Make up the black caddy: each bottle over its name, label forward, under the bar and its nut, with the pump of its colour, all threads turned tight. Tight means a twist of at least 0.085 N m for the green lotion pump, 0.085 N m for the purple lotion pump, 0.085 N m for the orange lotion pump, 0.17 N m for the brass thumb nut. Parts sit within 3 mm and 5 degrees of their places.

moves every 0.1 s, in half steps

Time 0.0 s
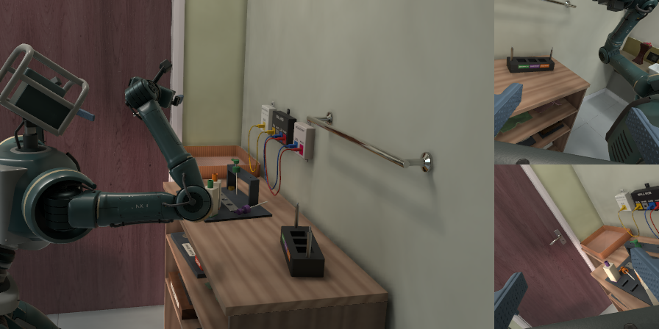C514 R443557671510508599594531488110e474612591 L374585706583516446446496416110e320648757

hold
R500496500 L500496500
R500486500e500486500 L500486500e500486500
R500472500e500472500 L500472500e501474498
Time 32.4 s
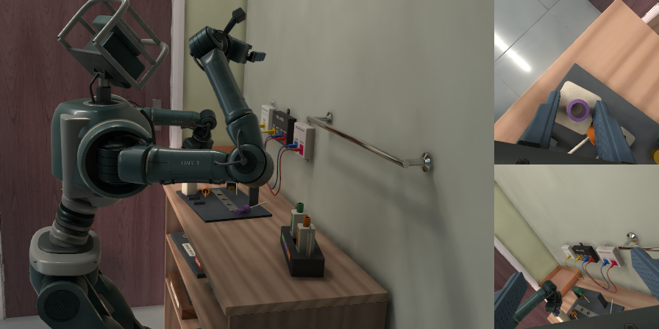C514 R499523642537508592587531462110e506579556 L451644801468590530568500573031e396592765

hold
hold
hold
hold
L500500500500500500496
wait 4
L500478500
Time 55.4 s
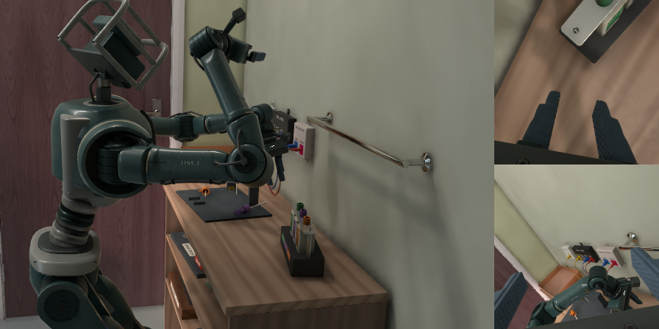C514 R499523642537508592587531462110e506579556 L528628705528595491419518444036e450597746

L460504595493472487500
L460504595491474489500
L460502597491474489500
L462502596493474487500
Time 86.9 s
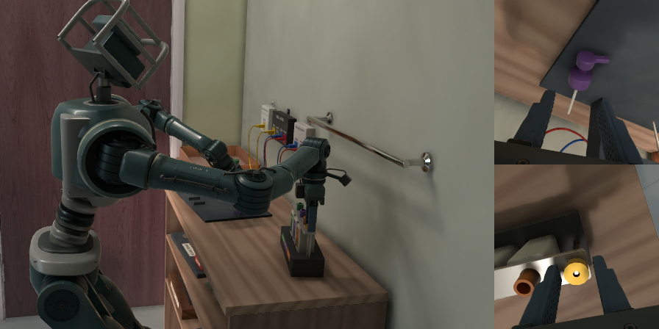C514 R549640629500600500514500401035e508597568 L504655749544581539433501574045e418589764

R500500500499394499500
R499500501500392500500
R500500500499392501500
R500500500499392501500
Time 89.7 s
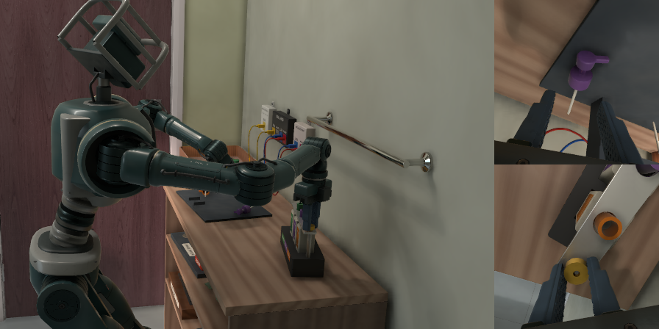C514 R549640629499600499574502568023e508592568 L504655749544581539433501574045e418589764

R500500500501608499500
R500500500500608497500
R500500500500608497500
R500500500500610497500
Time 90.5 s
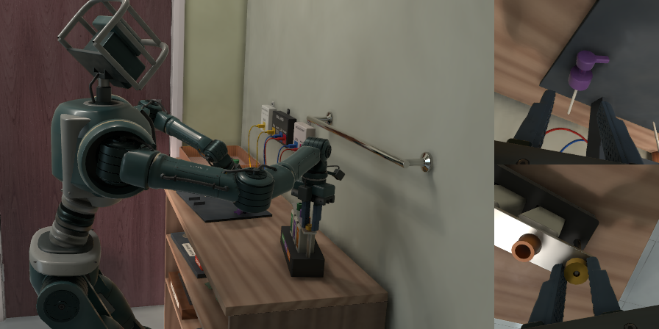C514 R549640629499600500563501422023e508596568 L504655749544581539433501574045e418589764

R501500499500608497500
R501500499499608499500
R501500499499610499500
R501500499499608499500
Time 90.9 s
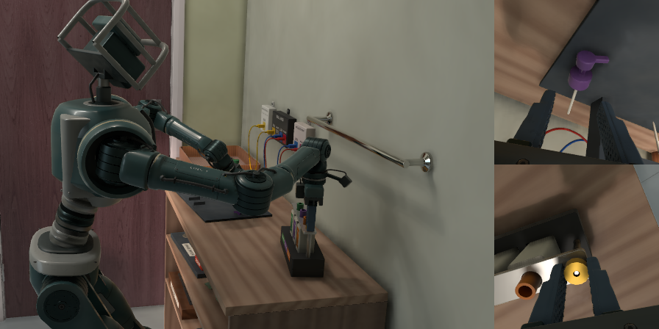C514 R549640630499600500486500401023e508597568 L504655749544581539433501574045e418589764

R501500499499608499500
R501500499499608499500
R501502499499608499500
R501502499499606499500
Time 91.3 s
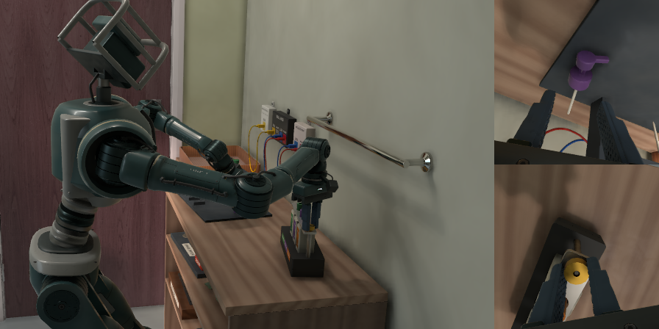C514 R549640630500600500418500442023e508599569 L504655749544581539433501574045e418589764

R501502499500608500500
R501502499500608500500 L500500500
R501502499500602500500e497516509
R501502499500562500500
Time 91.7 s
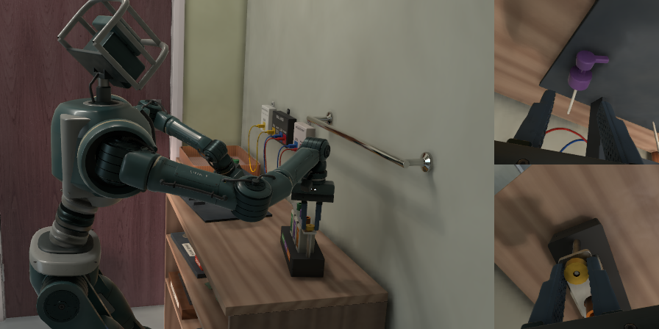C514 R549640630500600499402500517023e507602570 L504655750544581539433501574045e418589764

R501502499500524500500
hold
hold
R501502499500496500512
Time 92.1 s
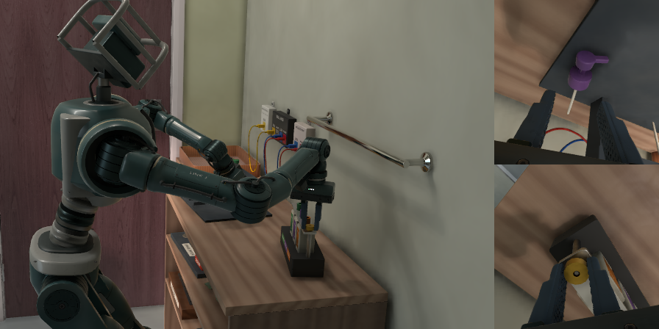C514 R549640630500600499404500528023e507602570 L504655750544581539433501574045e418589764

R501502499500488500500
R500500500500450500500
R499498501500412500500
R499500501500394500500
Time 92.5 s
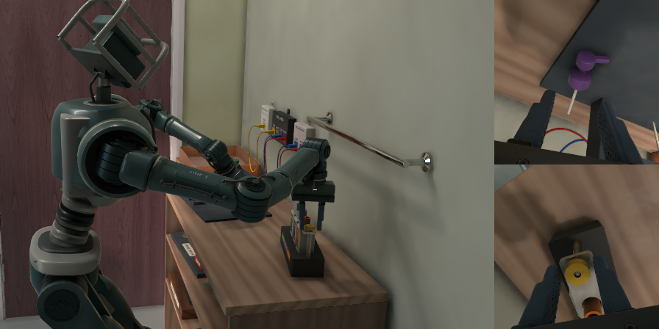C514 R549641629500600499400500492035e507601570 L504655749544581539433501574045e418589764

R500500500499394501500
R500500500497392500500
R500500500500392500500
R500500500500392500500
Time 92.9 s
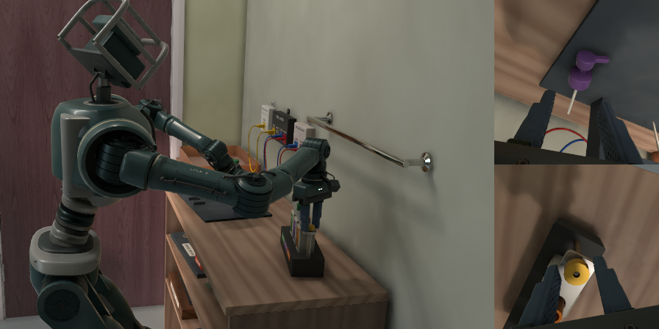C514 R549641629500600499437499423035e508599569 L504655750544581539433501574045e418589764

R500500500500394500500
R500500500500394500500
R500498500500392500500
R500500500500392500500
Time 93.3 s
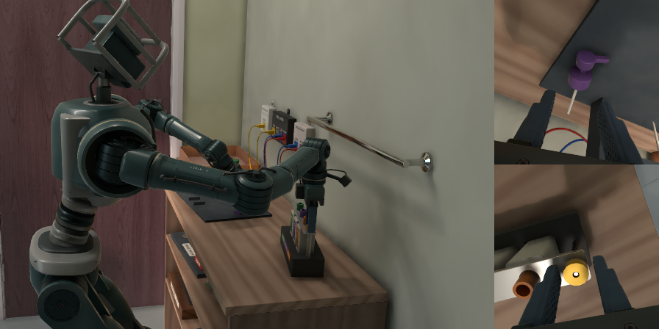C514 R549641629500600499512499401035e508597568 L504655749544581539433501574045e418589764

R500500500500392500500
R500500500497392500500
R500500500497394500500
R499500501500392500500
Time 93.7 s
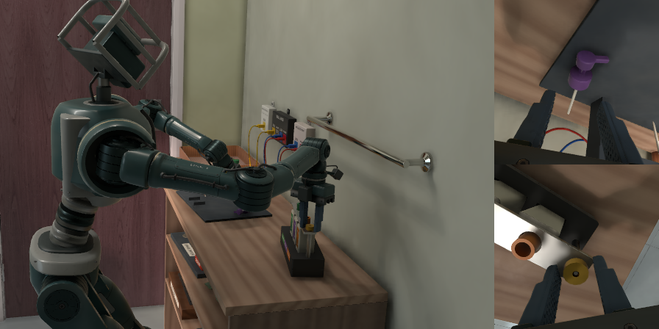C514 R549641629500600499581499441035e508595568 L504655750544581539433501574045e418589764

R500500500500394500500
R500500500500394500500
R500500500499394501500
R500500500499392501500
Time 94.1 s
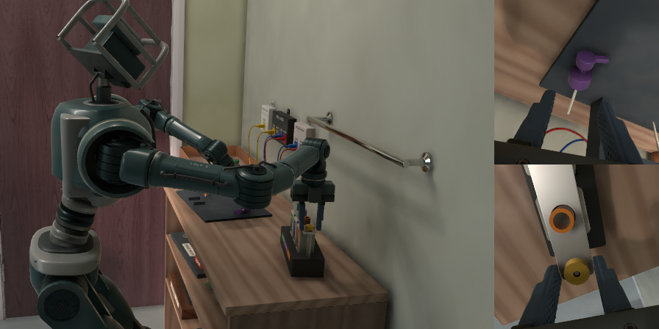C514 R549641629500600499599500517035e508593567 L504655749544581539433501574045e418589764

R500500500500390500500
R500500500500392500500
R500500500499392501500
R500500500499394501500
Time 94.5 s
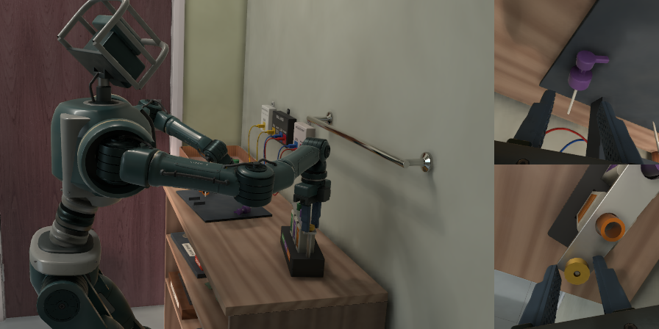C514 R549641629500600499555501584035e508592567 L504655749544581539433501574045e418589764

R500500500500400500500
R500500500500438500500
R500500500500478500500
hold
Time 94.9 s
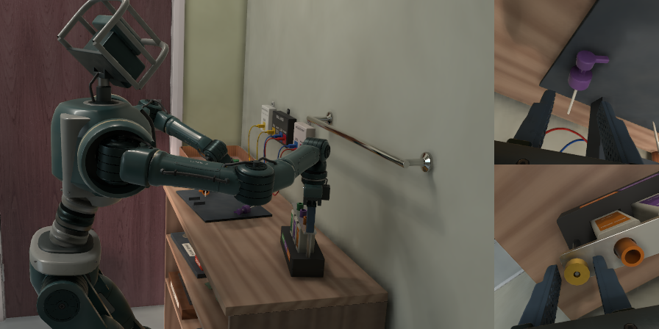C514 R549641629500600499510501599035e508591567 L504655749544581539433501574045e418589764

R500500500500500500479
hold
hold
hold
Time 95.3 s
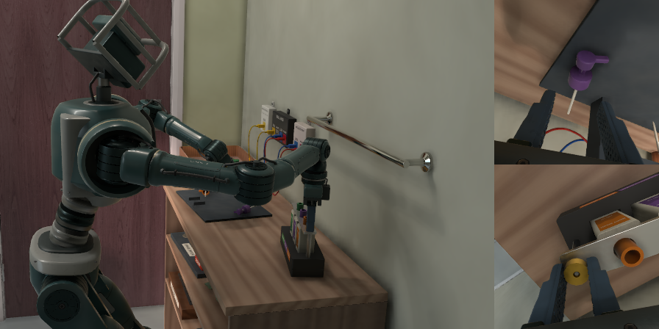C514 R549641629500600499510501600023e508591567 L504655750544581539433501574045e418589764

hold
hold
hold
R500500500500500500490
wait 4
R500500500500544500500
R500500500500586500500
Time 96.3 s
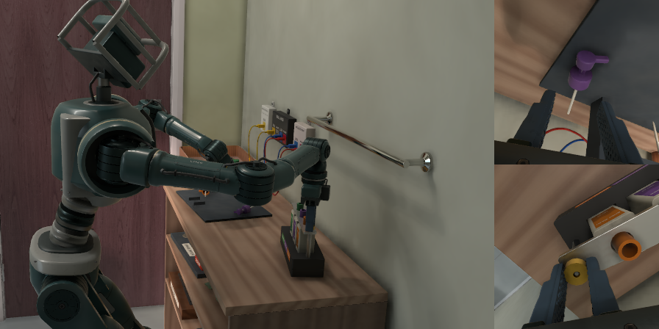C514 R549641629500600499532501595022e508592567 L504655750544581539433501574045e418589764

R500500500500600500500
R500500500500600500500
R500500500500602500500
R500500500500602500500
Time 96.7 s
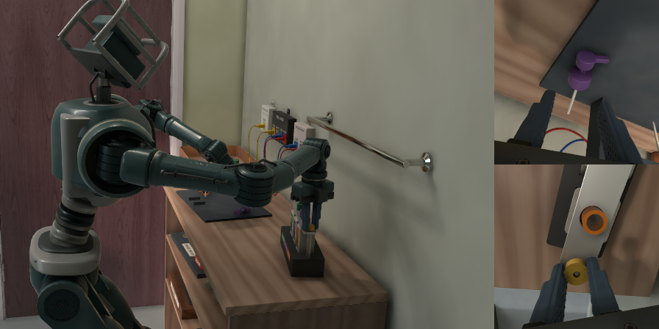C514 R549641629499600499589501546022e508592568 L504655750544581539433501574045e418589764

R500500500501600499500
R500500500501600499500
R500500500501602499500e499516501
R500500500501602499500
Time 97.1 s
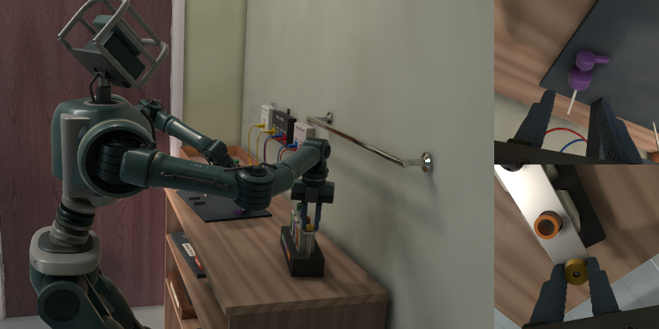C514 R549641630499600499596500472022e508594568 L504655750544581539433501574045e418589764

R500502500501600499500
R500502500501600499500
R500502500501600499500
R500502500501602499500
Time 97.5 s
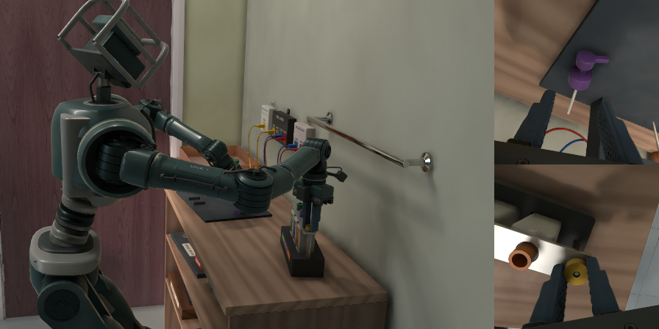C514 R549641630499600499551500414022e508596568 L504655750544581539433501574045e418589764

R500502500501602499500
R500502500501596499500
R500502500501572499500
R500502500501546499500
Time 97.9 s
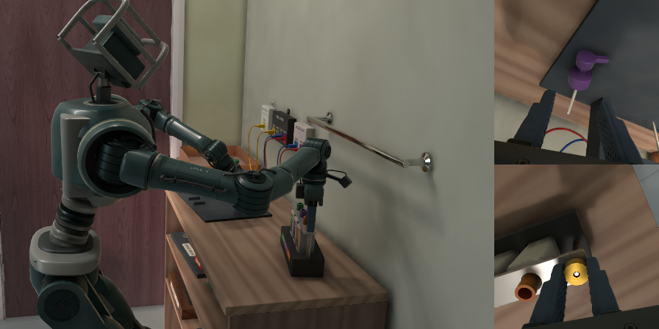C514 R549641630499600499491499400022e508598569 L504655750544581539433501574045e418589764

R500502500501536499500
R500502500501534499500
R500502500501532499500
R500502500501532499500
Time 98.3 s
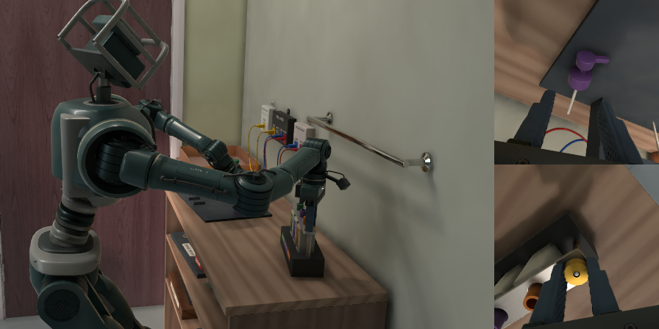C514 R549641630499600499466499406022e508598569 L504655750544581539433501574045e418589764

R500502500501532499500
R500502500501532499500
R500502500501532499500
R500502500501532499500
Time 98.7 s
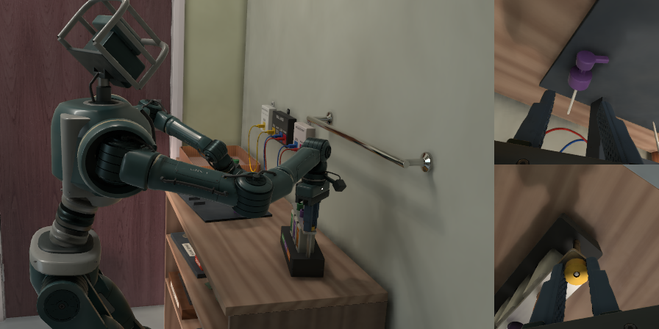C514 R549641630499600499444499417022e508599569 L504655750544581539433501574045e418589764

R500502500501532499500
R500502500501532499500
R500502500500534497500
R500502500500532497500
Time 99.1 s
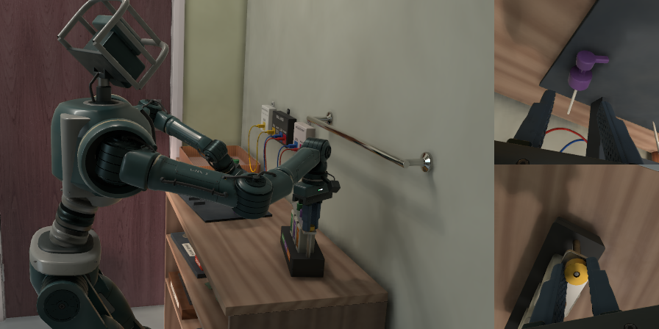C514 R549641630499600499426499433022e508599569 L504655749544581539433501574045e418589764

R500500500500500500500
hold
hold
hold
hold
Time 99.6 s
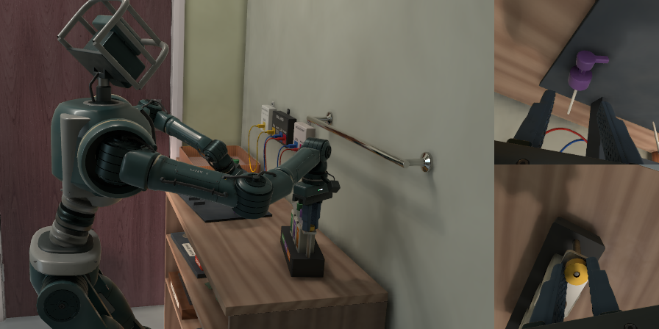C514 R549641630499600499428499431022e508599569 L504655749544581539433501574045e418589764

R500500500500498500514
hold
hold
hold
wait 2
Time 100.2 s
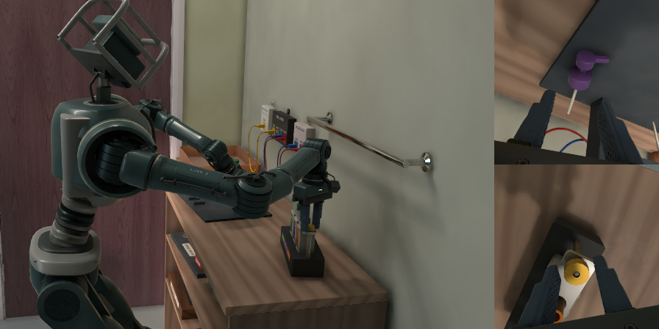C514 R549641629499600499428499431036e508599569 L504655749544581539433501574045e418589764

R500476500 L506522505500500500496
R499454499501500499500e506470497 L512542511
R494446492503500494500e502464477 L513548515
R488448481504500487500e497472459 L513544512
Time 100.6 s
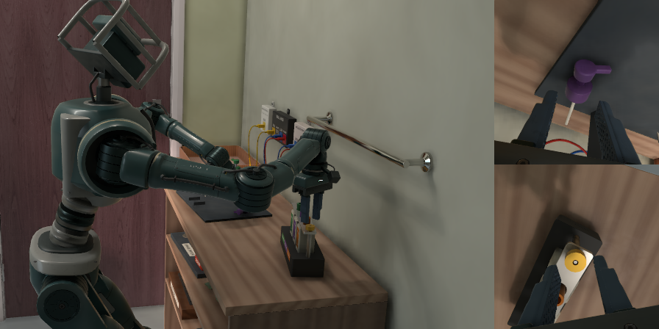C514 R548633629501600500428501431036e508594567 L506662752544581539433501574041e420591763

R478446468508500477500 L509536508501498501500
R472448463511500474500 L506524505
R473452461511500474500 L501512501
R478458465508500477500 L500504500
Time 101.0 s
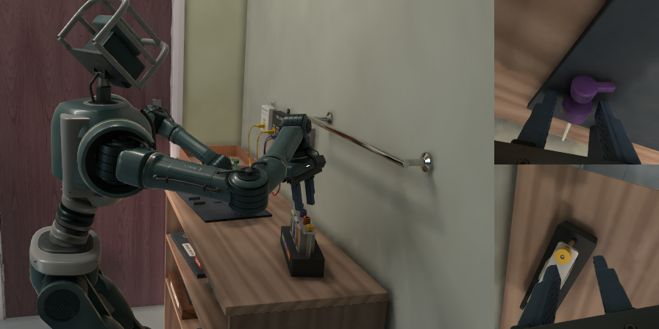C514 R543622621519598507430519431036e505592552 L508668753543581540432500573041e423593762

R482466475507500481500 L500500500
R487476482504500487500
R494488489503500494500
hold
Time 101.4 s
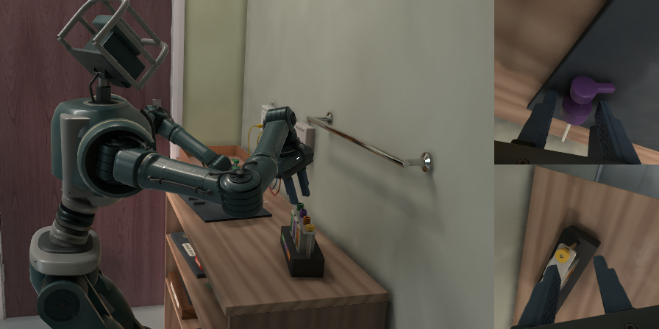C514 R540616617530595511432529432036e502591545 L508668753543581540432500574041e423593762

hold
hold
L500500500500500500482
hold
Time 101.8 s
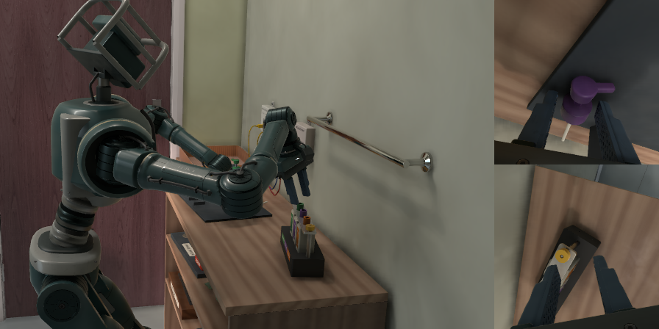C514 R540616617529595511432528432036e502591545 L508668753543581540432500574037e423593762

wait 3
L500500500500500500495
hold
hold
R500500500486458495500 L500478500
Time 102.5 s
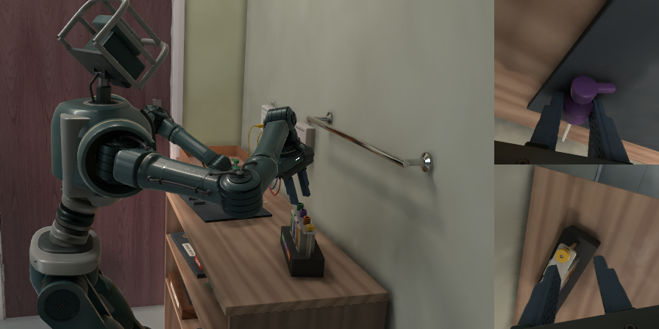C514 R540616617529595510435528429036e502591545 L508668753543581540432500574027e423593762

R500500500474418489500 L501460499497500500500
R500498500470404488500 L503462491494498500500
R500500500469400490500 L504474481490494505500
R500500500469402490500 L506478467483492506500
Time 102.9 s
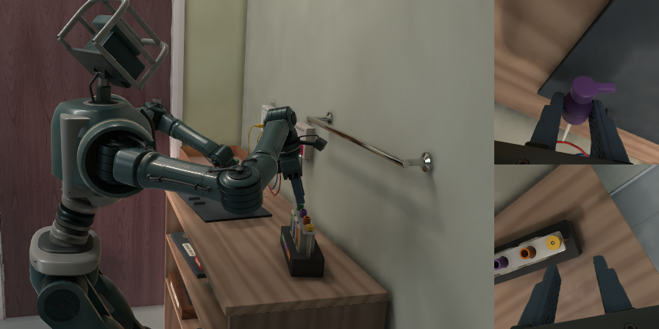C514 R540616617529595510503510401036e502589544 L508660750541584536430503571027e422591762

R500500500470400488500 L509474456476490508500
R500500500470400488500 L510470449472486509500
R500500500468402487500 L510468443469484512500
R500500500468402487500 L511466442466486512500
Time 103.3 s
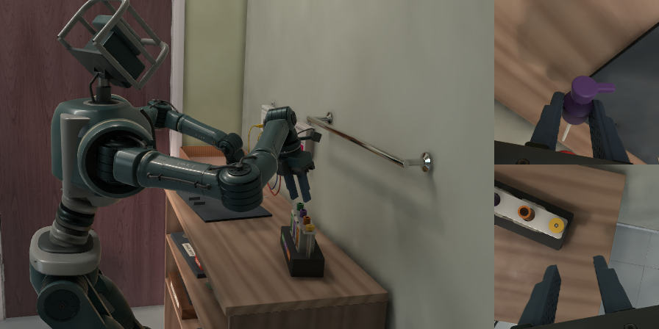C514 R540616617529595511570486430036e501587544 L510653738531593520423513562027e427589761

R500500500470400488500 L511464442468486511500
R500500500469402490500 L510466443468484511500
R500500500469402490500 L511466442468484511500
R500500500468400487500e497486494 L512464440468486511500e527486489
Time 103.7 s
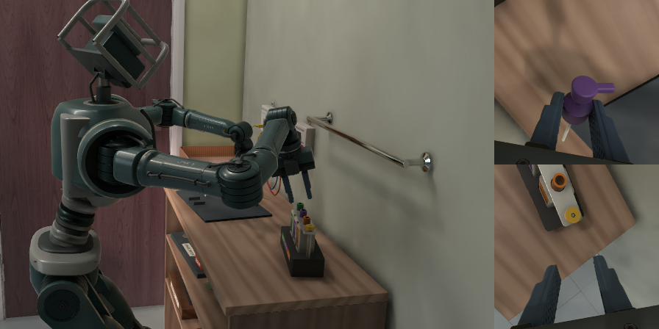C514 R540616617529595511596471500036e501585543 L513646725522597499415520549027e432587759

R501500499470400488500 L512462440468486511500
R499500499469400490500 L512462440468484511500
R499500501470402488500 L511464442468484511500
R499500501470402488500 L511464442468486511500
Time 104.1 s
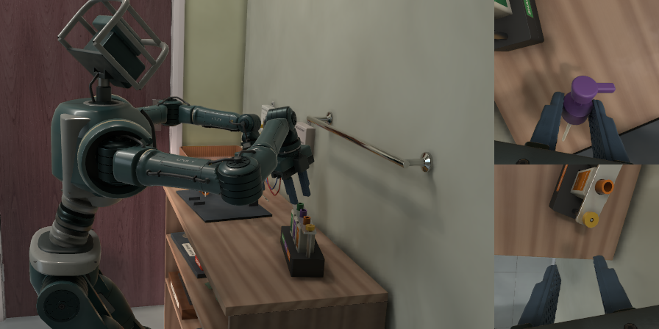C514 R540616617529595511565472570036e501583543 L516637712516596477409523533027e438585756

R500500500468400487500 L512460440468486511500
R501500499468400487500 L512460440468484511500
R500500500470408488500 L512462440468484511500
R500500500481442493500 L514460442468486511500
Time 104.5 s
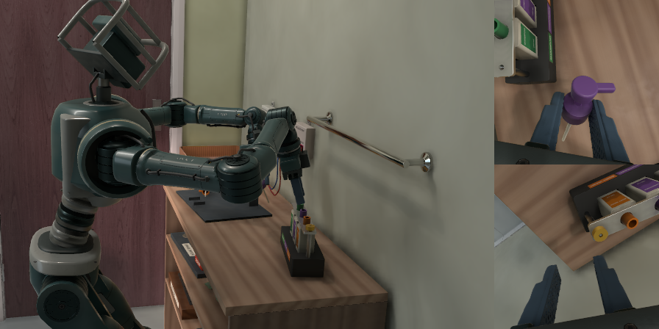C514 R540616617529595511502488599036e501582542 L518628699512589456404521517027e442586753

R500500500493480499500 L514460442468486511500
L515460440468484511500
L515460440468484511500
L514458442468486511500
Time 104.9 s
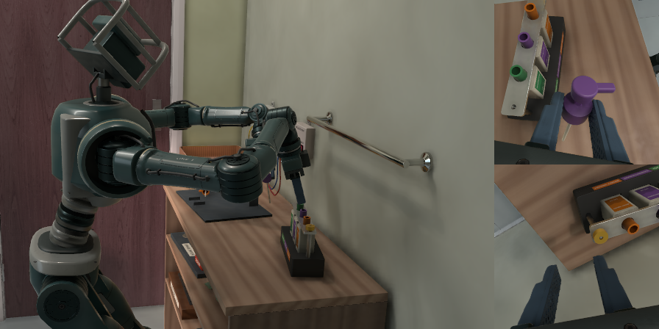C514 R540616617529595510498490599036e501582542 L522619685511576436401515501027e447588750

L512458443468486511500
L514458444469484509500
L515458443469484509500e512506490
L513462449469486509500e511504491
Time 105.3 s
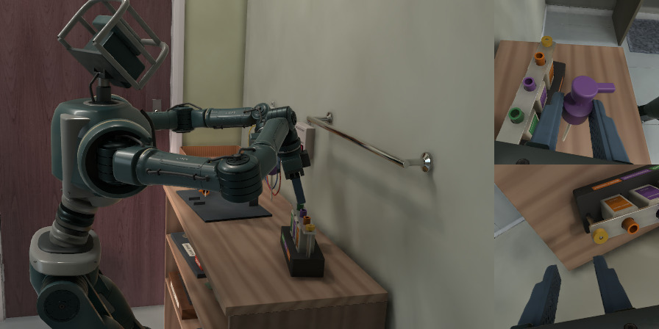C514 R540616617529595510498490599036e501582542 L525610673514561422401506487027e450590748

L513466457473488508500e507510493
L509474467480492506500
L506482476487494505500
L504490487493496502500
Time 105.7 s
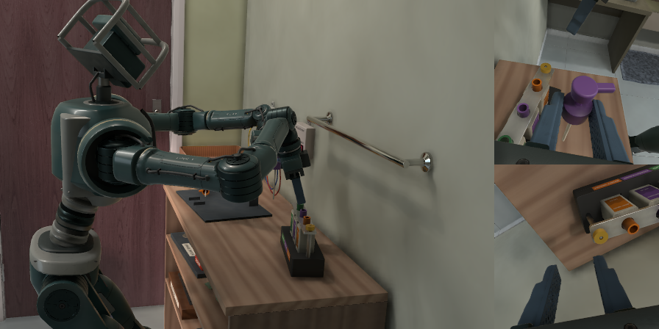C514 R540616617529595510498490599036e501582542 L527605666517550415402500481027e451591746

hold
hold
L517502494
L536504488
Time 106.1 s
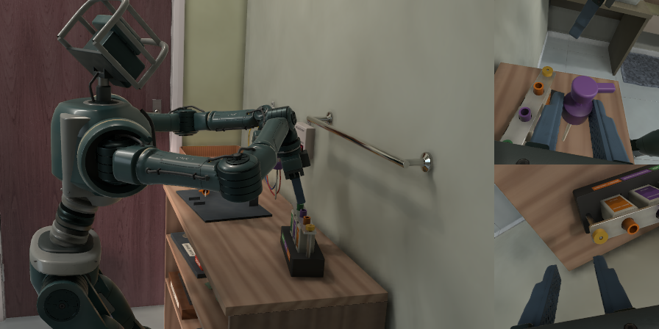C514 R540616617529595510498490599036e501582542 L529605665517550415402500481027e452592745

L553506481
L563506480
L563504480499500499500
L557504483
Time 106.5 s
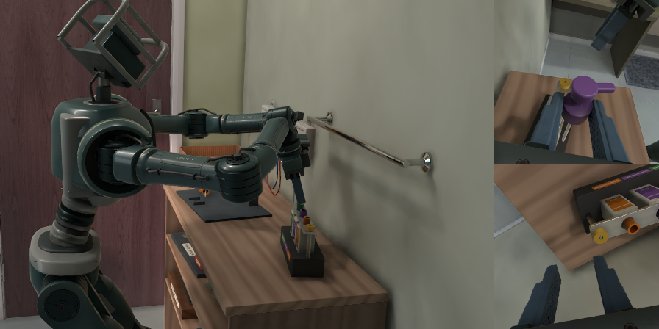C514 R540616617529595510498490599036e501582542 L542606661516549414402500481027e462591735

L542504487500500500500
L525504491
L515504495
L510506498
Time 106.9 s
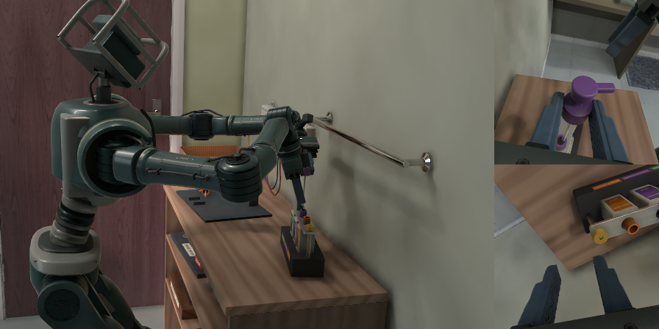C514 R540616617529595510498490599036e501582542 L548607660516549414402500481027e467591727

L506508497
L504514498
L503524500
L500534500
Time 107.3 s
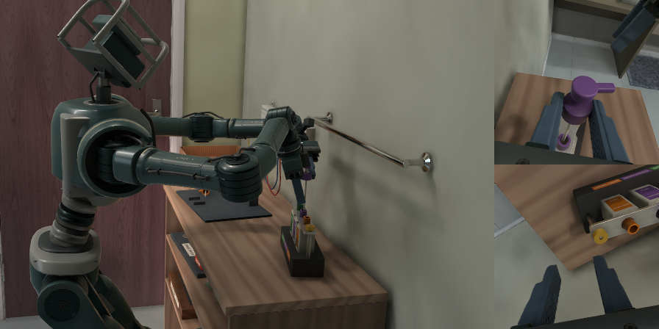C514 R540616617529595510498490599036e501582542 L548611659516549414402500481027e467592726

L499550499
L500562500
L500566500
L500558500
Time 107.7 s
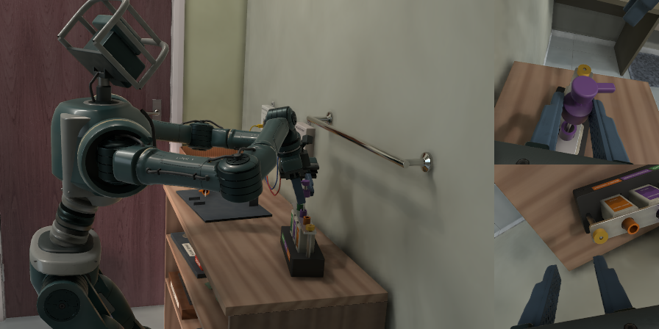C514 R540616617529595510498490599036e501582542 L548624659516549414402500481027e467599726

L500544500
L500532500
L500516500
hold
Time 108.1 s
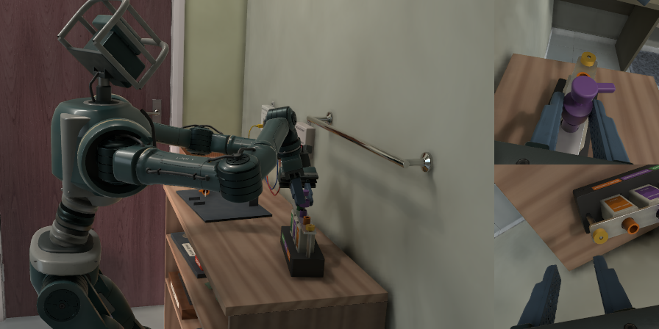C514 R540616617529595510498490599036e501582542 L548630659516549415402500481027e466603725

L500500500
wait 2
L499506499
L499514499501500499500
L497516500
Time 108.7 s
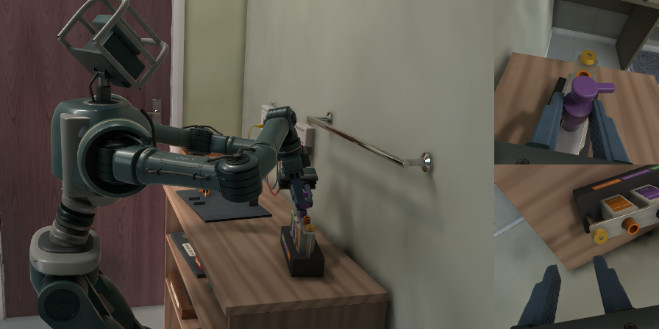C514 R540616617529595510498490599036e501582542 L548632659516550415402500481027e466603725

L499510501
L500508500
L501508499
L500510500
